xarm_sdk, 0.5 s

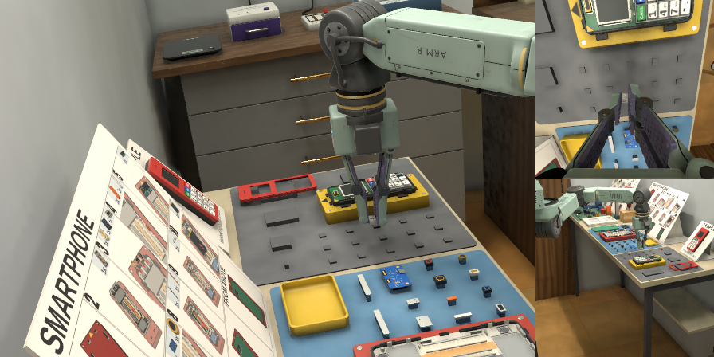R 687 52 814, 0 0 -100, -100 5 0, 9. Base. Camera 801 934 1259, 2 -92 -39, -99 4 -14
arm.set_servo_cartesian([686.9, 51.7, 813.9, -179.8, 0.0, -92.6])
arm.set_gripper_position(66)
base.move(0.0, 0.0, 0.0)

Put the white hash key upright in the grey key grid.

arm.set_servo_cartesian([637.0, -52.5, 826.7, -180.0, -0.1, -87.5])
arm.set_gripper_position(61)
base.move(-0.1, 0.0, 0.0)
